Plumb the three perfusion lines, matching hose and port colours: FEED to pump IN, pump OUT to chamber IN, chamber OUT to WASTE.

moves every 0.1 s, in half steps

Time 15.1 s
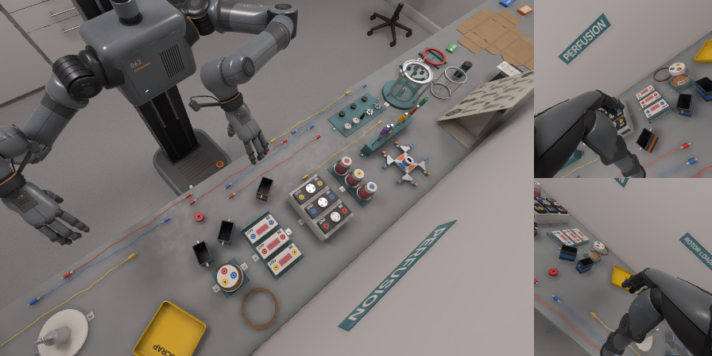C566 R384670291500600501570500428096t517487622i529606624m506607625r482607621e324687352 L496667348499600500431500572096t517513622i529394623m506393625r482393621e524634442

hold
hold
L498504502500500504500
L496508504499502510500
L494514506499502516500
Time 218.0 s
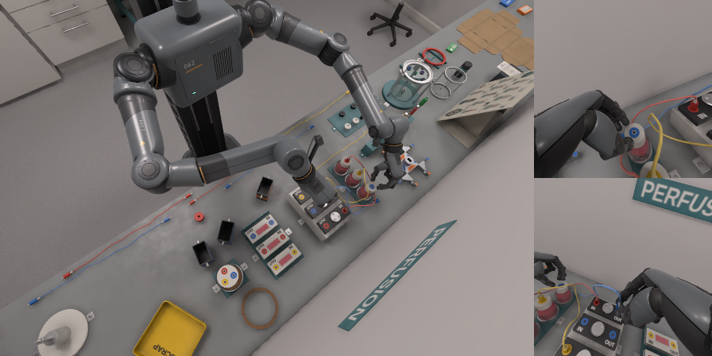C566 R562685319529593523562500421000t517543623i525562627m506534614r486543556e442650315 L624716342471593476438501578020t517472623i525435625m506435624r487460567e573658446

hold
L500494502t500506500i501494500m500494500
L502488502
L506478504
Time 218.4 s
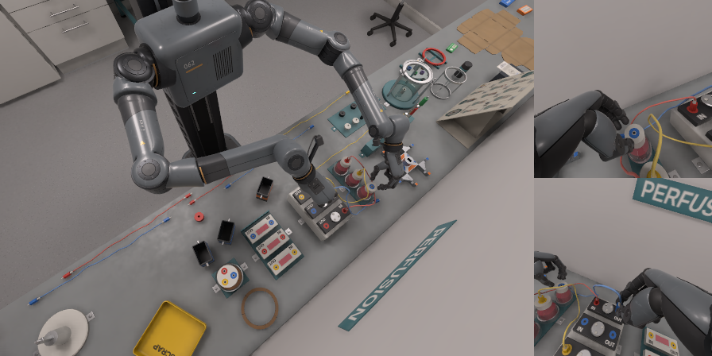C566 R562685319529593523562500421000t517543623i525562627m506534614r486543556e442650315 L624715342471593476438501578028t517476623i526431625m506431624r487460567e573657447

R498498498 L508468506
R500494496 L511454511
R500486492 L515440515
R503472482502498498500 L517426521
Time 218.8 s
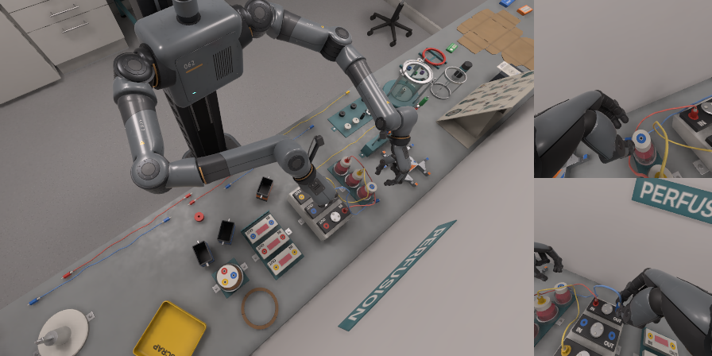C566 R562683318529593523562500421000t517543623i525562627m506534614r486543556e442649315 L627705344471593476438501578032t517477623i526429625m506429624r487460567e574654449

R506460474 L512418527
R506450466502498498500 L500412532
R508442462504498498500 L488412537e505454546
R508440460504498498500 L478416539
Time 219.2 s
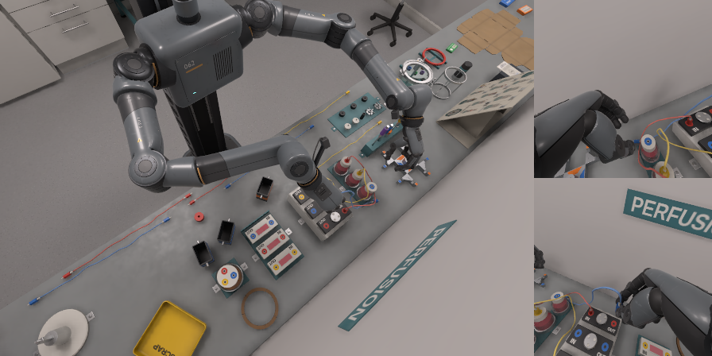C566 R564673311530592526563501422000t517543623i525562627m506534614r486543556e443645314 L627686351471593476438501578032t517477623i526429625m506429624r487460567e576645457

R508440464504498498500e514464501 L472424540
R506442468 L472440532
R504444474502500498500 L479456523
R499450482 L489476511
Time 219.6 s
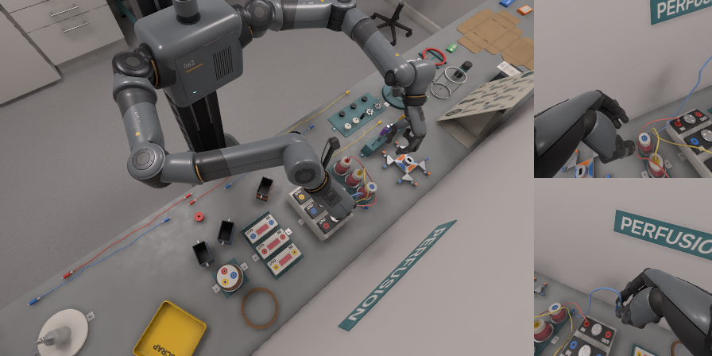C566 R565660304531591529564503423000t517543623i525562627m506534614r486543556e446638315 L621672358472593476438501578032t517477623i526429625m506429624r487460567e575638467

R497452490 L496490504
R496452494 L500496500
R494452498
R494450500
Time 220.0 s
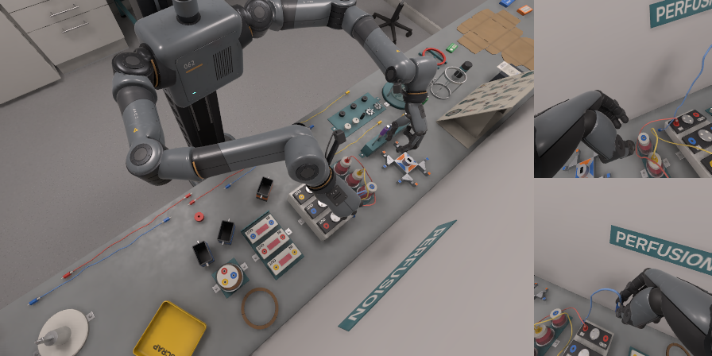C566 R565649302531591529564503423000t517543623i525562627m506534614r486543556e446633315 L621671358471593476438501579032t517477623i526429625m506429624r487460567e575637467

R494452498
R494454498
R494454498
R494452500e502472504
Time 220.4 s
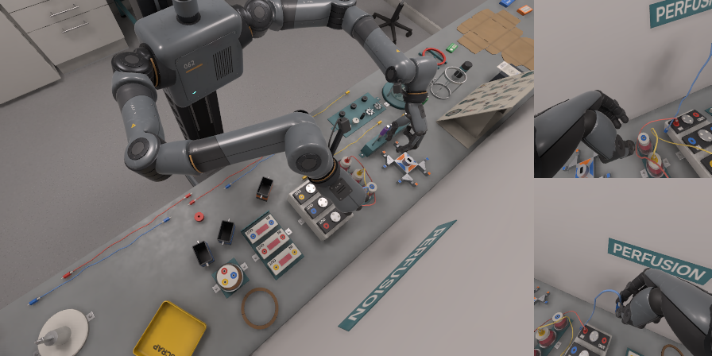C566 R563639302531591529564503423000t517543623i525562627m506534614r486543556e447629316 L621671358471593476438501579032t517477623i526429625m506429624r487460567e575637467

R494452500e502470506
R494452498
R494454498500498500500 L500498502
R496452500
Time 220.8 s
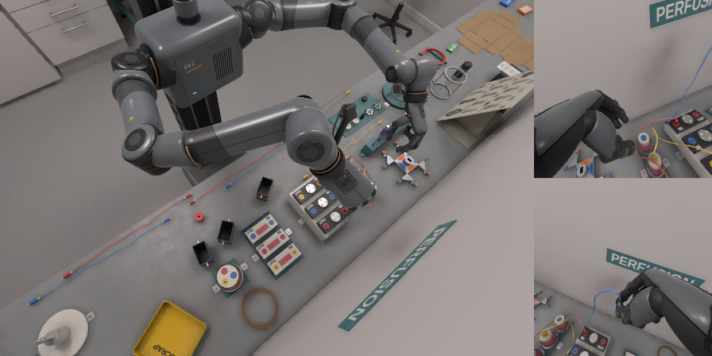C566 R562628301531591529564503423000t517543623i525562627m506534614r486543556e449623317 L621671359471593476438501579032t517477623i526429625m506429624r487460567e575638467

R494454500
R494456500
R494464498 L498500500
R496474498
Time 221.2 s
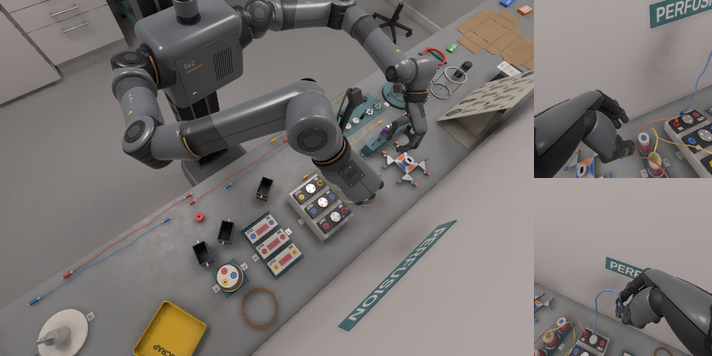C566 R561619301531591529564503424000t517543623i525562627m506534614r486543556e450618319 L621671359471593476438501579032t517477623i526429625m506429624r487460567e575638467

R498484500
hold
R500498500 L500500500
hold
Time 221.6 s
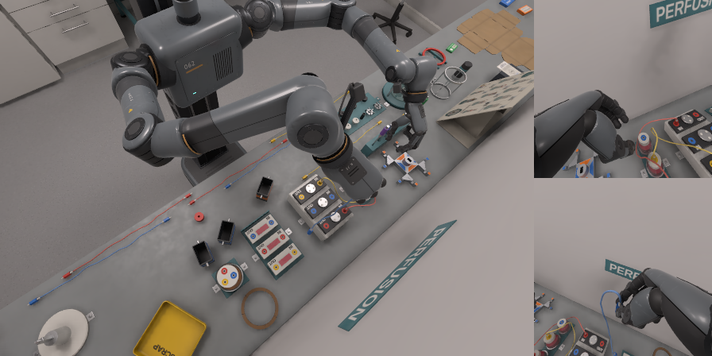C566 R561617301531591529564503424000t517543623i525562627m506534614r486543556e451617320 L621671359471593476438501579032t517477623i526429625m506429624r487460567e575638467

hold
hold
hold
hold
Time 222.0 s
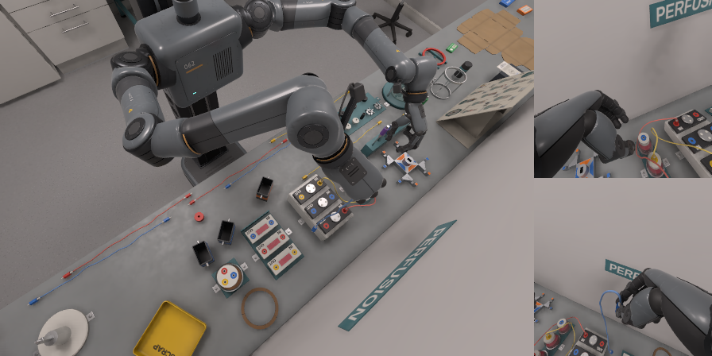C566 R561617301531591529564503424000t517543623i525562627m506534614r486543556e451617320 L621671359471593476438501579032t517477623i526429625m506429624r487460567e575638467

hold
hold
hold
hold
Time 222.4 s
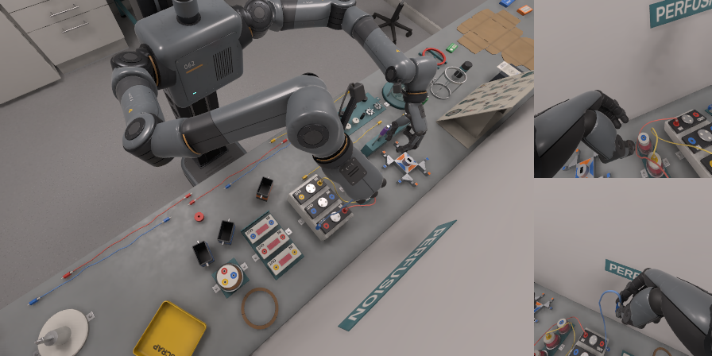C566 R561617301531591529564503424000t517543623i525562627m506534614r486543556e451617320 L621671359471593476438501579032t517477623i526429625m506429624r487460567e575638467

hold
hold
hold
hold
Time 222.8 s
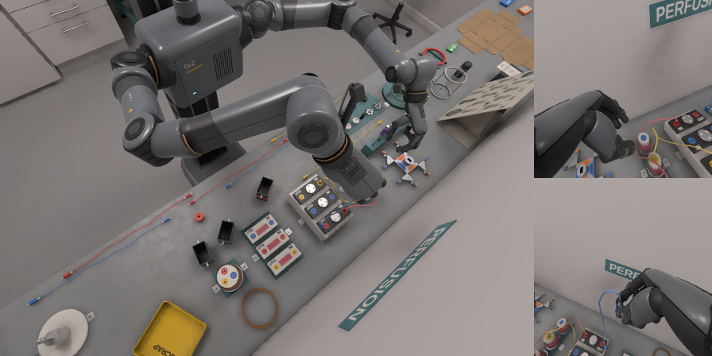C566 R561617301531591529564503424000t517543623i525562627m506534614r486543556e451617320 L621671359471593476438501579032t517477623i526429625m506429624r487460567e575638467

hold
hold
hold
R496496504 L490504499
